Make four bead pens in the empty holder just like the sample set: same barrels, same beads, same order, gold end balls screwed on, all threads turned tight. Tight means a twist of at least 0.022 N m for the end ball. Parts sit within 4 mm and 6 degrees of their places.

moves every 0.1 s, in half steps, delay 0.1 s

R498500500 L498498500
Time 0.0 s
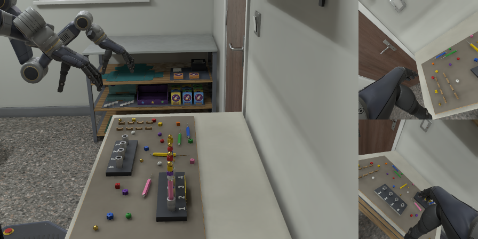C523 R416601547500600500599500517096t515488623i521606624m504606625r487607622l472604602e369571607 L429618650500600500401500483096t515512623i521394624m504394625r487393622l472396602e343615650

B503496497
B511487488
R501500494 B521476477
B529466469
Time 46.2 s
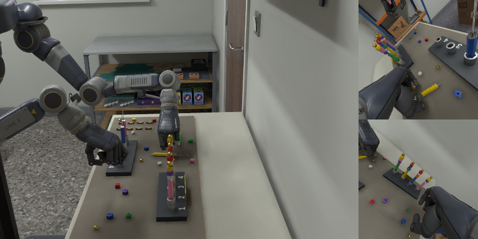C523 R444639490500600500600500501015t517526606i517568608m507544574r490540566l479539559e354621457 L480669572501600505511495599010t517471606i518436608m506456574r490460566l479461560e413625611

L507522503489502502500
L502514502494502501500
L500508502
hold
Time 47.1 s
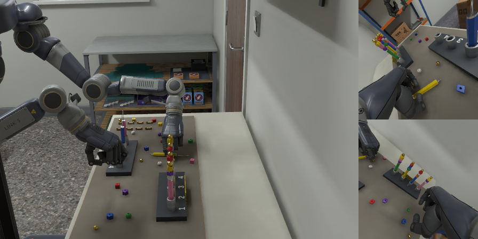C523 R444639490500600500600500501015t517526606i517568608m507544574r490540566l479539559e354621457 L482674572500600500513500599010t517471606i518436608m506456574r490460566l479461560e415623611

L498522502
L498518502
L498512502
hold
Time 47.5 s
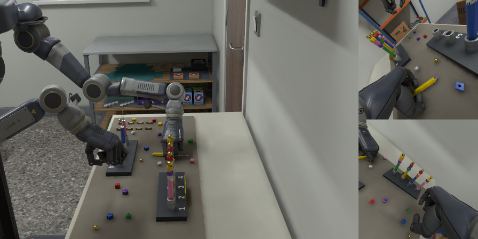C523 R444639490500600500600500501015t517526606i517568608m507544574r490540566l479539559e354621457 L482678572500600500513500599010t517471606i518436608m506456574r490460566l479461560e415623611

hold
Lt500496500i500504500
Lt500495500i500505500
hold
Lt500497500i500505500
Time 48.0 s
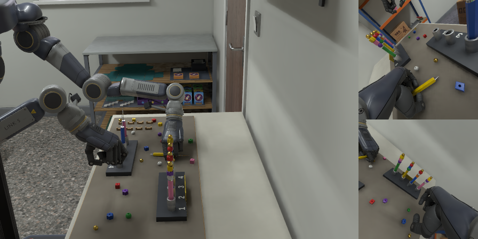C523 R444639489500600500600500501015t517526606i517568608m507544574r490540566l479539559e354621457 L482678572500600500513500599005t517467607i518439608m506456574r490460566l479461560e415623611

Lt500499500i500505500
Lt500501499i500502499r500500499
Lt501499498i501503498m500500498r500500497l500499498
Lt501496497i501504497m500500497l501500497
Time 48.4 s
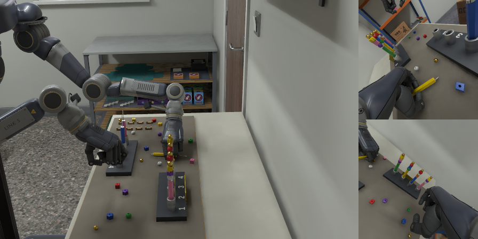C523 R444639489500600500600500501015t517526606i517568608m507544574r490540566l479539559e354621457 L482678572500600500513500599004t517468606i518441607m506456574r490460565l479461559e415623611

Lm500500497r500500497
L498496502t501494498i501505498m500500497r500500497l501500497
L498492502t500495498m500500497r500500497
L498482502m500500497r500500497l500500498
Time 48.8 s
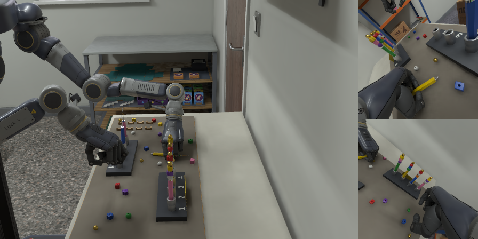C523 R444639490500600500600500501015t517526606i517568608m507544574r490540566l479539559e354621457 L482678572500600500513500599002t518466606i519442607m506456569r490460562l479461555e415623611

L496474501500498498500t500495498i500505499m500500497r500500497l500500498
L490466498501498492500m500500497l500500498
L484460497503496486500t501495498i501506498m500500497r500499497l500499498
L478460498504494480500
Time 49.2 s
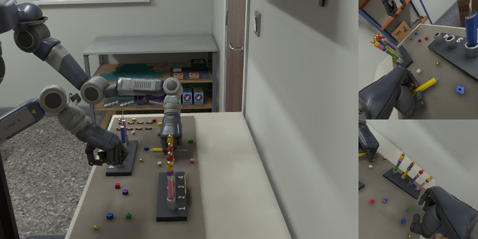C523 R444639490500600500600500501015t517526606i517568608m507544574r490540566l479539559e354621457 L481671571506600501511498599001t517466606i518443608m507456566r491460559l479460553e410627612

L472462497505492474500t501494497i501506497m500499497l500499498
L467464494506490471500
L465464493508488467500r499499499l500499499
L465464493508488467500
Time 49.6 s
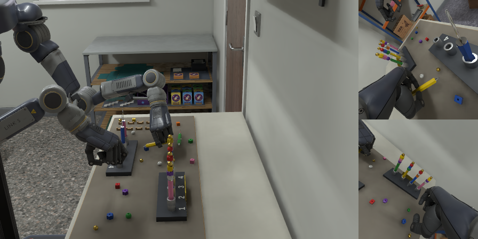C523 R444639490500600500600500501015t517526606i517568608m507544574r490540566l479539559e354621457 L475663570527596507502492600002t518466606i518443608m507455563r490459557l479459551e397638612

L465464493506490467500
L465466493506490467500i501506497r500498499
L467468494506490467500
L467468492508490467500
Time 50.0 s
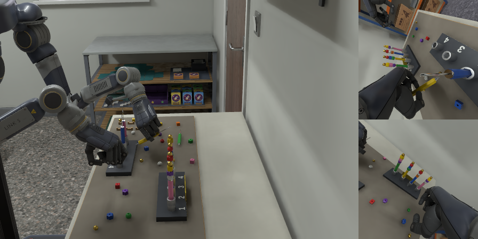C523 R444639490500600500600500501015t517526606i517568608m507544574r490540566l479539559e354621457 L468655569550585515491488599001t518465606i518443608m507455563r490457556l478459551e383645614

L465466491508488467500
L465466493506488467500
L467468494506490467500
L467470494509490465500
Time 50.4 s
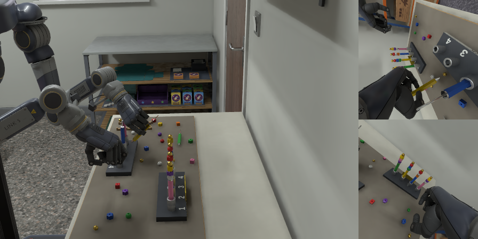C523 R444639489500600500600500501015t517526606i517568608m507544574r490540566l479539559e354621457 L462647567568569524479487597001t518465606i518443608m507455563r490457556l478459551e372649617

L467470494509488465500
L467472494506488467500
L467476494506488467500
L469480494509488465500
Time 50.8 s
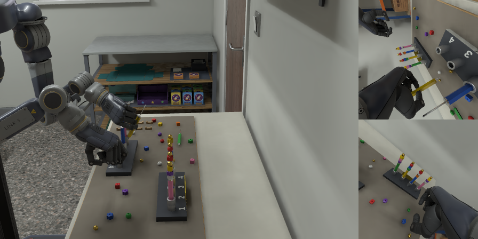C523 R444639489500600500600500501015t517526606i517568608m507544574r490540566l479539559e354621457 L455640566581548534467489594001t518465606i518443608m507455563r490457556l478459551e361650621

L469486494509490465500
L469496494508490467500
L471504494508488467500
L471514494507488465500
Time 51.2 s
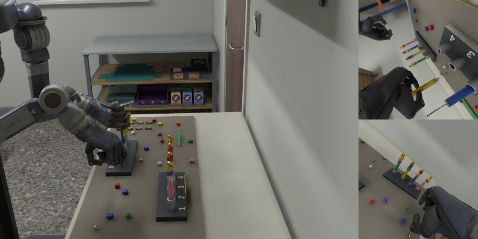C523 R444639490500600500600500501015t517526606i517568608m507544574r490540566l479539559e354621457 L449638565587524543457493590001t518465606i518443608m507455563r490457556l478459551e354650626

L471522494506490467500
L474526495507492473500
L482524497504492478500
L488520498503494484500
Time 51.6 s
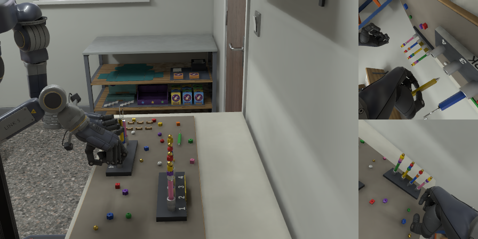C523 R444639490500600500600500501015t517526606i517568608m507544574r490540566l479539559e354621457 L443643563587504549451499587001t518466606i518443608m507455563r490457556l478459551e351649629

L492512499501498492500
L496506501
hold
hold
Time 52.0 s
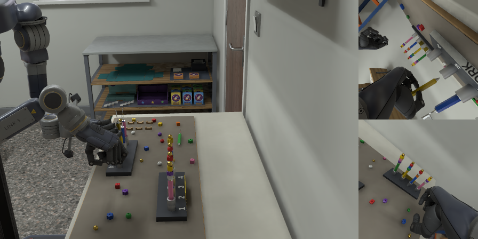C523 R444639490500600500600500501015t517526606i517568608m507544574r490540566l479539559e354621457 L443645563587500550450500587001t518466606i518443608m507455563r490457556l478459551e351649629

Lt500494498i501507496
hold
hold
L499500504498500502500
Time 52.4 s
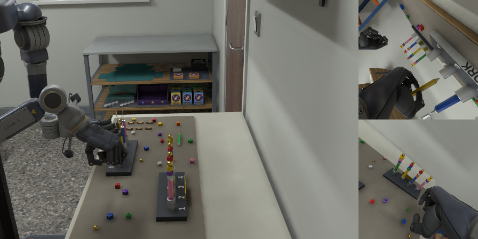C523 R444639489500600500600500501015t517526606i517568608m507544574r490540566l479539559e354621457 L443645563586500550450500586001t518466606i518443608m507455563r490457556l478459551e351649629

L499504504495502505500
L499506504493504507500
L499510504495502505500
L500516502497500504500
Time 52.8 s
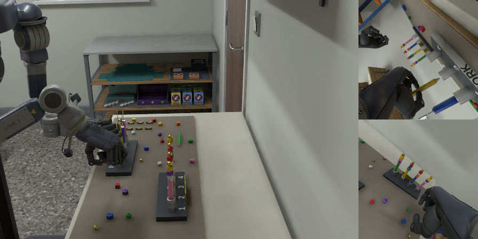C523 R444639490500600500600500501015t517526606i517568608m507544574r490540566l479539559e354621457 L443646563587506549451501587001t518466606i518443608m507455563r490457556l478459551e350649630

L498522502
L498524502
L498526502
L498526502
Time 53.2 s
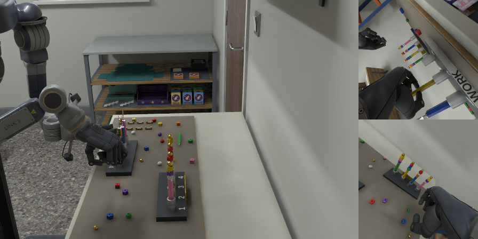C523 R444639489500600500600500501015t517526606i517568608m507544574r490540566l479539559e354621457 L443652563587507549451501587001t518466606i518443608m507455563r490457556l478459551e350649630

L500520502
L500514502
hold
hold
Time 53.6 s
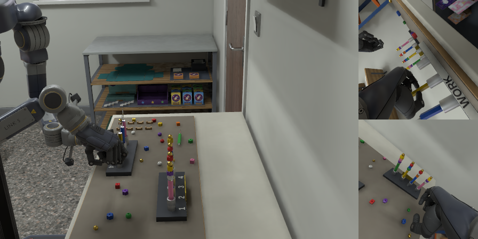C523 R444639489500600500600500501015t517526606i517568608m507544574r490540566l479539559e354621457 L443655563587507549451501587001t518466606i518443608m507455563r490457556l478459551e350649630

hold
Lt500497499i501503498
Lt500501500i500501500
Lt500502500i500498500
Lt500503500i499497500
